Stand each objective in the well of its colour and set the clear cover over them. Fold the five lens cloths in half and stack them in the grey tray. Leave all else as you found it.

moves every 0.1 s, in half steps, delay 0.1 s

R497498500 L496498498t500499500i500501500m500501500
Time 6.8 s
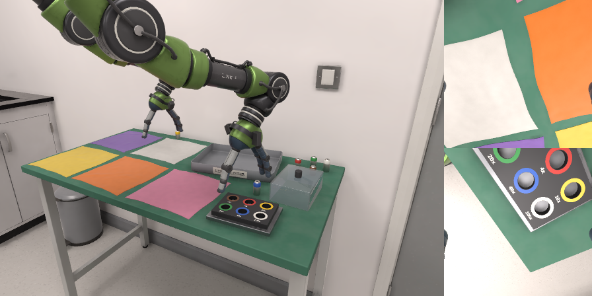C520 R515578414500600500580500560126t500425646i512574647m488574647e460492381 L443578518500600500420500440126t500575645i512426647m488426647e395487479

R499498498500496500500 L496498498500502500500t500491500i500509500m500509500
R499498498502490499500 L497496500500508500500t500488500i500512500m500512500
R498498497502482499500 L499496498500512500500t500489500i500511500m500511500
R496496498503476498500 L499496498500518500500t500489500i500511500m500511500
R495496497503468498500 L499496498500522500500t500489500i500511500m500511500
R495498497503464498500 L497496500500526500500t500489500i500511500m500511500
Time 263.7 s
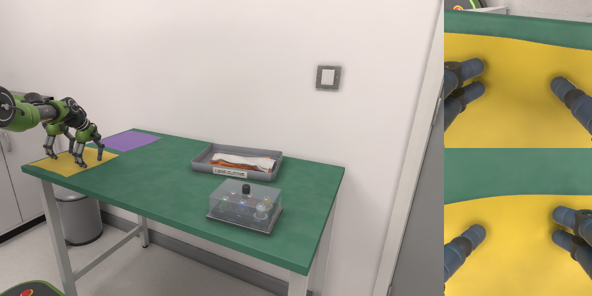C520 R368610519499600500451500413059t500462646i512538646m488538647e357533420 L326610541499600499549501587059t500539646i512462647m488462647e254532473

Rt500499499 Li500501500
hold
Li500501500
Rt500503500i500498500m500498500 Lt500497500i500502500m500502500
Rt500508499i500494499m500494499 Lt500493499i500506499m500506499
Rt500513498i500490499m500490499 Lt500488498i500509499m500509499
Rt500512498i500489499m500489499 Lt500488498i500509499m500510499
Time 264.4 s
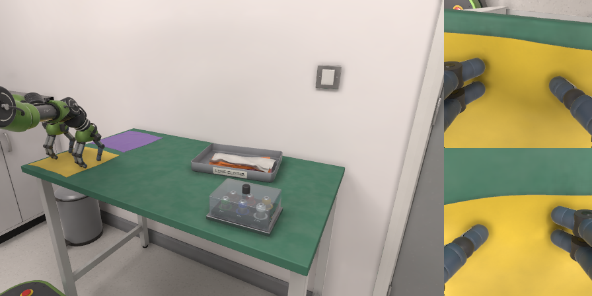C520 R367610518499600499451499413050t500469644i512536646m488536646e357533420 L326610541499600499549501587052t500534645i512465646m488464646e254532473

Rt500509499i500489499m500488499 Lt500488498i500510499m500512499
Rt500503500m500491499 Lt500494499m500510499
Ri500494500m500494500 Lt500498501i500506500m500508500
Rt500499501 Lt500501501
Rt500498501i500497500m500497500 Lt500502501
Rt500497501i500498500m500498500 Lt500503501i500500501m500504500
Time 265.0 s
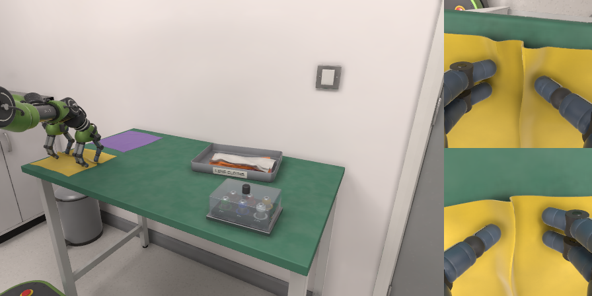C520 R367610518499600500451499413037t500475644i512529646m488529646e357533420 L326610541499600498549502587036t500524644i512473646m488469646e255532473

Rt500494501i500501501m500501500 Lt500506501i500497500m500501500
Rt500493501i500503501m500503501 Lt500508501i500495500m500499500
Rt500494501 Lt500508501
Ri500503501 Lt500508501i500496500
Rm500502500 Lt500508502i500497501
Rt500502500i500499501m500499500 Lt500506501i500499501m500502500
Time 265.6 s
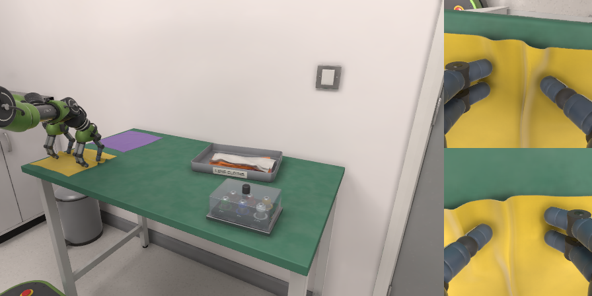C520 R367610519499600500451499413046t500468645i512531646m488531646e357533420 L326610541499600499549502587045t500530645i512469646m488467646e254532473

Rt500506499i500496500m500496500 Lt500503501m500501501
Rt500509498i500494499m500493499 Lt500497500i500502500m500503500
Lt500493499i500504499m500505499
Rt500507499i500493499m500492499 Lt500489498i500508499m500508499
Rt500503500i500494500m500493500 Lt500486496i500511498m500511498
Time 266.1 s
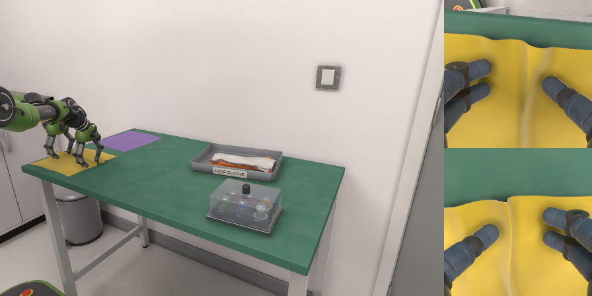C520 R367610518499600499451499413036t500476644i512529646m488529646e357533420 L326610541499600499549501587041t500528645i512470646m488469646e254532473

Rt500502500i500493500m500493499 Lt500487496i500511498m500512498
Rt500502500m500493499 Lt500493499
Ri500494500m500493499 Lt500498501i500505500m500506500
Rt500502500m500496500 Lt500502502i500502501
Rt500500501 Lt500503502i500500501m500502501
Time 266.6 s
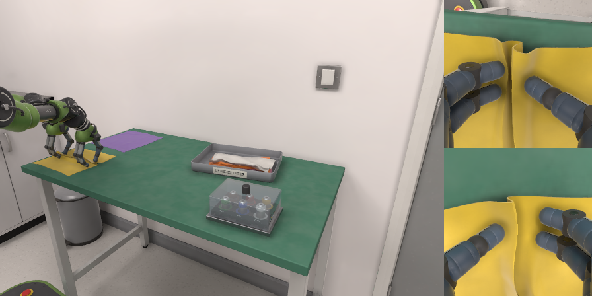C520 R367610518499600499451499413027t500480644i512527646m488522645e357533420 L326610541499600499549502587018t500515642i512481645m488478645e254532473

Rt500501500i500493499 Li500500501
Ri500492499m500498500 Lt500503501i500499501m500501501
Ri500493499m500499500 Lt500505501i500497501m500499501
Rt500499501i500494500m500500501 Lt500507502i500496501m500498501
Rt500498501m500502501
Rt500498501i500495500 Lt500506501i500496501
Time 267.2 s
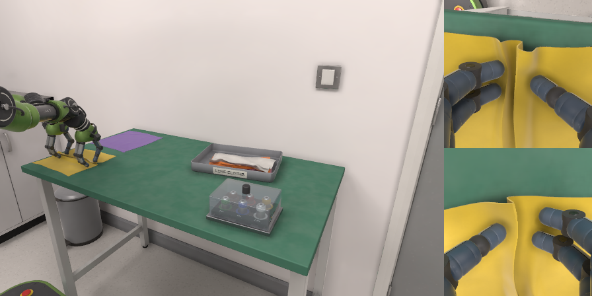C520 R367610518499600499451499413027t500480644i512527646m488520646e357533420 L326610541499600499549502587025t500520645i512478646m488478646e255532473

Lt500506501m500498501
Rt500498500 Lt500506501i500497501
Rm500501500 Lt500506501i500497501
Ri500496500 Lm500498501
Rt500499501m500501500 Li500497501
Rt500501500i500494500 Lt500504501
Rt500505499i500491499m500497499 Lt500500501i500500501m500501500
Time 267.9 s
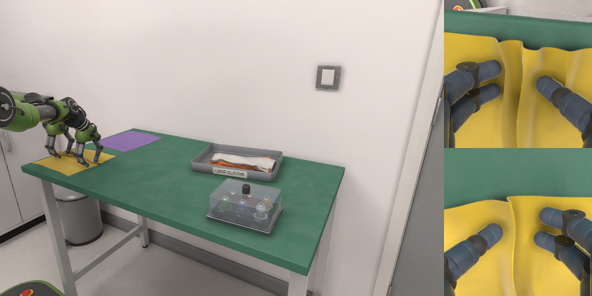C520 R367610518499600499451499413029t500478645i512527646m488522646e357533420 L326610541499600499549501587031t500525645i512477646m488477646e254532473

Rt500509497i500488498m500493498 Lt500493498i500506499m500506499
Rt500510497i500486497m500492498 Lt500486496i500510497m500511497
Rt500506498i500487498m500495499 Lt500485495i500512497m500512497
Rt500504499i500489498m500496499 Lt500488496i500512497m500512497
Rt500501500i500494499m500498500 Lt500495499i500507499m500508499
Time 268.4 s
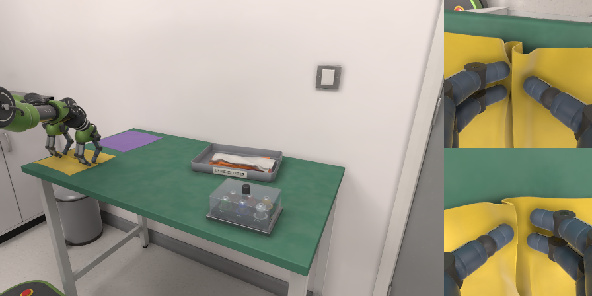C520 R367610518499600500451499413010t500488642i512517645m488514644e357533420 L326610541499600499549502587005t500510641i512488644m488488644e254532473

Rt500498501i500497500m500500501 Lt500500501i500502500m500502500
Rt500497502i500499501m500502501 Lt500503503i500500501m500500501
Rt500497502m500502501 Lt500503502i500499501m500499501
Rt500496502i500500501m500503501 Lt500505503i500497502m500496502
Ri500502501 Lt500506503i500495502m500495502
Rt500502500i500499500m500499500 Lt500507503i500494502m500494502
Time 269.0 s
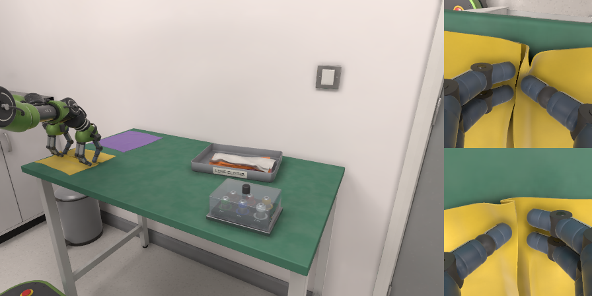C520 R367610519499600500451500413013t500485644i512517645m488515645e357533420 L326610541499600499549501587006t500512643i512488645m488488645e254532473

Rt500506498i500495499m500495499 Lt500507503i500494502m500494502
Rt500507498m500494499 Lt500507503i500495502
Rt500510496i500491498m500492498 Lt500503501i500499501m500499501
Ri500491498m500493498 Lt500498500i500502500m500502500
Rt500508497i500489497m500493498 Lt500494497i500506498m500506498
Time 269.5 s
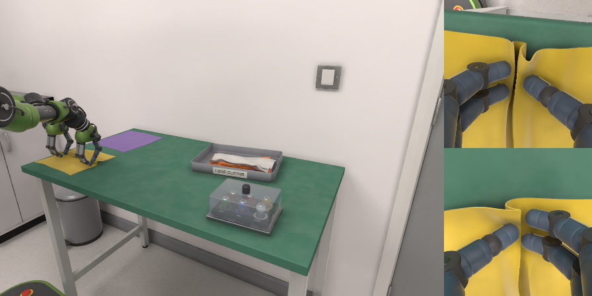C520 R367610519499600500451500413000t500494641i512513645m488507644e357533420 L326610541499600499549501587010t500513644i512486646m488486646e254532473

Rt500505498 Lt500488495i500510496m500510496
Rt500509496i500489496m500493497 Lt500483492i500515494m500514494
Rt500508497i500490497m500494498 Lt500486493i500513495m500512495
Rt500510496i500491497m500493498 Lt500487493i500513495m500512495
Rt500511495i500490496m500492497 Lt500486493i500514495m500513495
Rt500513493i500488495m500491496 Lt500485492i500514494
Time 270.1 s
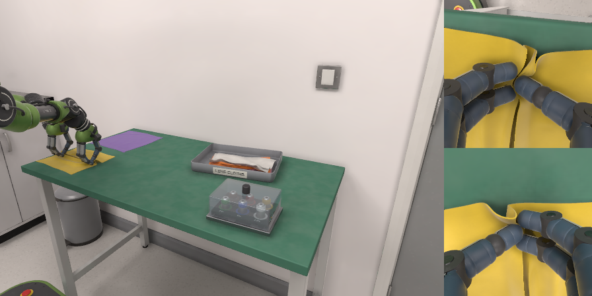C520 R367610519499600500451500413000t500496641i512508644m488503643e357533420 L326610541499600499549502587000t500506641i512491644m488492644e254532473

Rt500515492i500486494m500489495 Lm500513494
Li500514494m500514494
Rt500515492
Ri500486494
Rm500490495
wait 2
R498498497 L500496500
R498492497 L500490500
R498486497 L500484500i500514494
R500480497i500485493 L499480498t500484492
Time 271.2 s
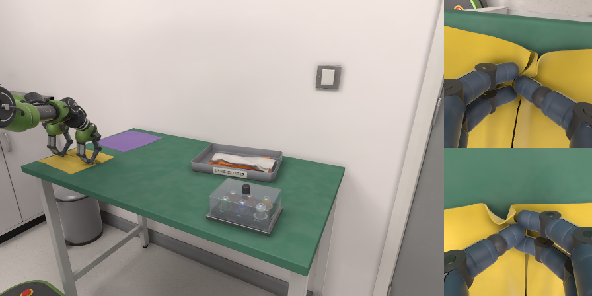C520 R367609519499600500451500413000t500498641i512507644m488502643e357533419 L326609541499600499549502587000t500505641i512493644m488494644e254532472

R499474498t500514492m500489495 L500476497i500514494
R499474498 L500474497m500513494
R499474498 L500474497t500484491
R500476500t500514492 L502476499m500514494
R500478500 L499478498
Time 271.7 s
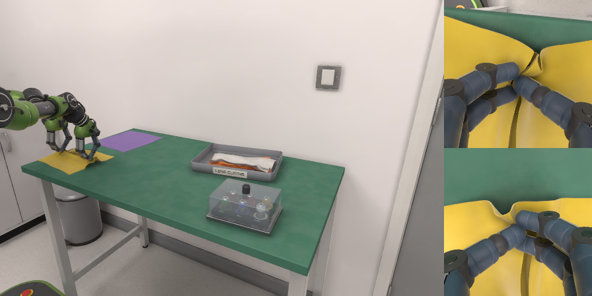C520 R367604519499600500451500413000t500498641i512507644m488502643e357533418 L327604541499600499549502587000t500505642i512493645m488494644e253532472

R499482498 L499482498i500515493
R499488498 L499486498
hold
hold
hold
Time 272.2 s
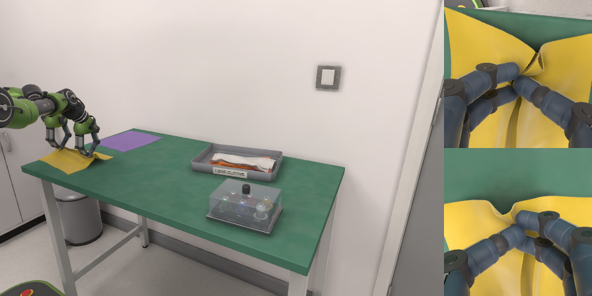C520 R367602519499600500451500413000t500498641i512507644m488502643e357533418 L327602541499600499549502587000t500505642i512493645m488494644e253532472

R499498498
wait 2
R499492498 L499492498
R499484498 L500484497
R499474498 L500476497
R499470498 L500472497
R497464500 L499468498
